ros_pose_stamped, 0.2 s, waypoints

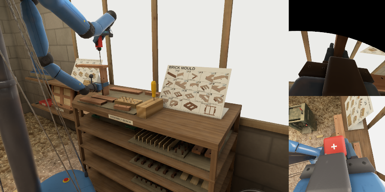R 480 312 445, -32 62 -72, 89 46 0, 46. L 515 315 106, 90 44 0, -44 90 0, 22. Base. Camera 32 -1132 455, 48 82 -30, 86 -51 -3
right_pose: {position: {x: 0.4800, y: 0.3115, z: 0.4450}, orientation: {x: -0.481, y: -0.792, z: -0.197, w: 0.321}}
right_gripper: {position: 0.0461}
left_pose: {position: {x: 0.5148, y: 0.3148, z: 0.1058}, orientation: {x: -0.163, y: 0.689, z: 0.159, w: 0.688}}
left_gripper: {position: 0.0221}
base: {forward: 0.0000, left: 0.0000, turn_left: 0.000}

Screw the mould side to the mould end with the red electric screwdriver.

right_pose: {position: {x: 0.4799, y: 0.3115, z: 0.4463}, orientation: {x: -0.481, y: -0.792, z: -0.197, w: 0.321}}
right_gripper: {position: 0.0365}
left_pose: {position: {x: 0.5147, y: 0.3150, z: 0.1056}, orientation: {x: -0.159, y: 0.691, z: 0.163, w: 0.686}}
left_gripper: {position: 0.0000}
base: {forward: -0.0002, left: -0.0001, turn_left: 0.000}
